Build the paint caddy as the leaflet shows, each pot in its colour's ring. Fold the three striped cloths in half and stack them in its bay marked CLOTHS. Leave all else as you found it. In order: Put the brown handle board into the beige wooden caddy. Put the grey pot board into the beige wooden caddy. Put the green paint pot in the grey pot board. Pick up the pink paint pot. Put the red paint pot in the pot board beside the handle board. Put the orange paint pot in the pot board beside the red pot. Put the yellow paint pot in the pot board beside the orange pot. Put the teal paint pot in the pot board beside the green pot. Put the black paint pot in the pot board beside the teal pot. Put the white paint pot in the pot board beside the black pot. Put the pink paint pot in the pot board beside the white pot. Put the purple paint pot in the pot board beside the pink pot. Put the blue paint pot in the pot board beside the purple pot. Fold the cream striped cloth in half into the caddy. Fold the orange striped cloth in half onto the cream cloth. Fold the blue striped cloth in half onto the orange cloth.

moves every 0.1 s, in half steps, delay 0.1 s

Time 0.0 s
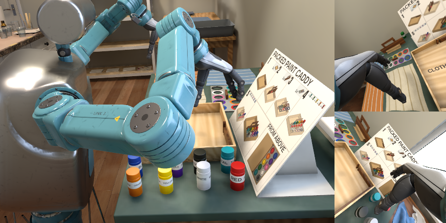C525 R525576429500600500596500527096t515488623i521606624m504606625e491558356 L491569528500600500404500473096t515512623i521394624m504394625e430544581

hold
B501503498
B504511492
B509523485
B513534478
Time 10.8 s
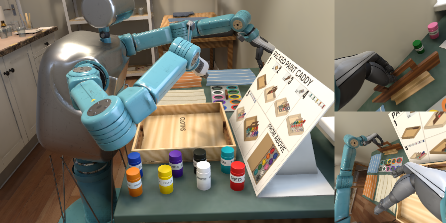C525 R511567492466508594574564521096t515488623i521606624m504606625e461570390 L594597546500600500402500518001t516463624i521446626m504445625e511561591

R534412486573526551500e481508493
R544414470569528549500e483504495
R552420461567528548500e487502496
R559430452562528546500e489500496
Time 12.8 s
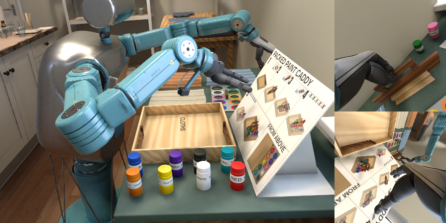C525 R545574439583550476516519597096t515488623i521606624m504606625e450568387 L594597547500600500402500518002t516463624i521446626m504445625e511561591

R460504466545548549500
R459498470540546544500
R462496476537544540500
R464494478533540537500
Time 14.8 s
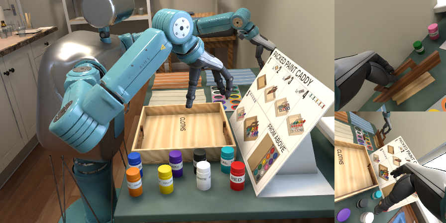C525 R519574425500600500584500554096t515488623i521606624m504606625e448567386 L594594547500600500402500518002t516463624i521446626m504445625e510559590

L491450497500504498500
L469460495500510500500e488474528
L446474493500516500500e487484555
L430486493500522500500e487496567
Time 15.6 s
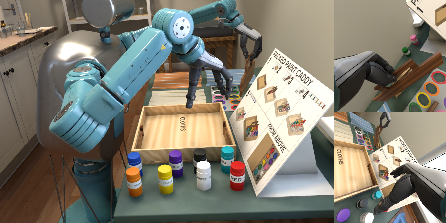C525 R519574425500600500584500554096t515488623i521606624m504606625e448567386 L576582544501600500408501538002t515463624i521447626m505445626e505554605

L421496489500526502500
L422494485500526500500
L424494480500526500500
L427496476500526502500e490494516
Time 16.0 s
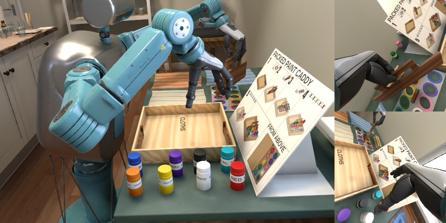C525 R519574425500600500584500554096t515488623i521606624m504606625e448567386 L559581541501600500416501555002t515463624i521447626m505445626e502555614

L432498471500526502500
L435496462500526502500
L440498457500526502500
L443498451500526500500
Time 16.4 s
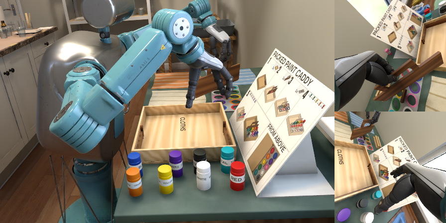C525 R519574425500600500584500554096t515488623i521606624m504606625e448567386 L544581535501600500428500570002t515463624i521447626m505445626e501554617

L446498444498528500500
L449498439498528502500
L453500437500526502500
L455500435500526500500e515488455
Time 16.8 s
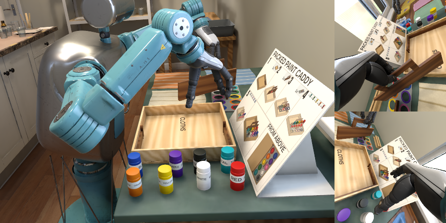C525 R519574425500600500584500554096t515488623i521606624m504606625e448567386 L533580525501600500442501581002t515463624i521447626m505445626e503554611

L452498433500528500500t504466483i497525488m500513493e514490453
L452498433500528500500
L455500435500526500500
L455500435500526500500
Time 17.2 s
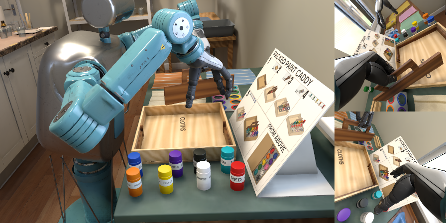C525 R519574425500600500584500554096t515488623i521606624m504606625e448567386 L523580511501600500459500591002t515463624i522447626m505445626e507553601

L452500433498528500500
L454500433498528500500
L455500435500526500500
L455500435500526500500e501496435
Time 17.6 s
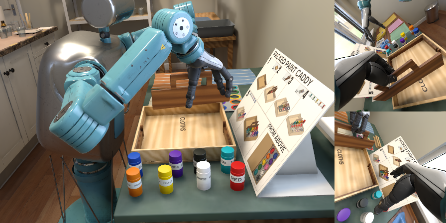C525 R519574425500600500584500554096t515488623i521606624m504606625e448567386 L513581495501600500481500598002t515463624i522447626m505445626e509553588

L459500436500524500500e498494438
L470502440500520500500
L483506446500514500500
L490508453498510500500
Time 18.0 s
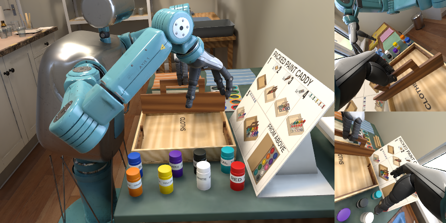C525 R519574425500600500584500554096t515488623i521606624m504606625e448567386 L504581481501600500498500600002t515463624i522447626m505445626e509552574

L495508460498506500500e492492467
L499506472500504500500e492486477
L499504480e493488485
Le497494492
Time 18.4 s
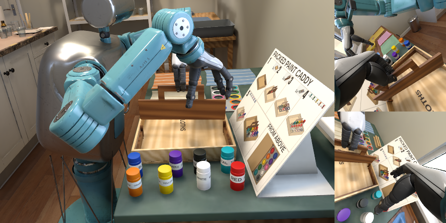C525 R519574425500600500584500554096t515488623i521606624m504606625e448567386 L503583472500600500504500600002t515463624i522447626m505445626e508552566

hold
hold
hold
hold
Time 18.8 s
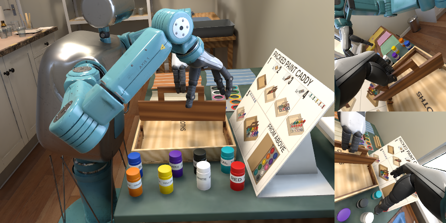C525 R519574425500600500584500554096t515488623i521606624m504606625e448567386 L503583471500600500504500600002t515463624i522447626m505445626e508551565

hold
L500500498498500500500e499494504
L500502498498498498500e497486507
L500504498496494499500t505466482e498486512
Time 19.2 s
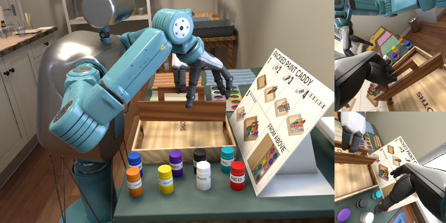C525 R519574425500600500584500554096t515488623i521606624m504606625e448567386 L503583471500600499504501600002t515463624i522447626m505445626e508551565

L498504498496494499500
L500504500496492499500
L500504498496492499500e500494510
L500504498496494499500
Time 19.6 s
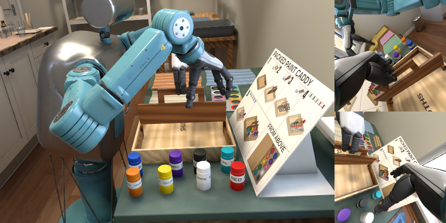C525 R519574425500600500584500554096t515488623i521606624m504606625e448567386 L503584470502600496499504600002t515463624i522447626m505445626e507548567

L498504500
L498502500498498500500
hold
hold
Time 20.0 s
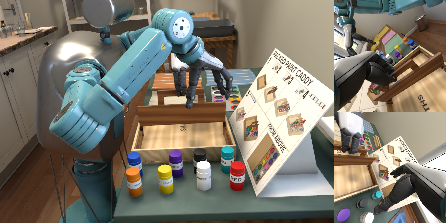C525 R519574425500600500584500554096t515488623i521606624m504606625e448567386 L503585470502600494496506600002t515463624i522447626m505445626e507548568

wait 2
L500500500
L500502502498502500500
L500506502496502499500
L500508502
L502508500
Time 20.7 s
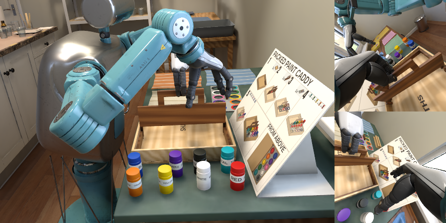C525 R519574425500600500584500554096t515488623i521606624m504606625e448567386 L503586470502600493497507600002t515463624i522447626m505445626e508549569

L500508500
L500508500
L500508500
L500508500
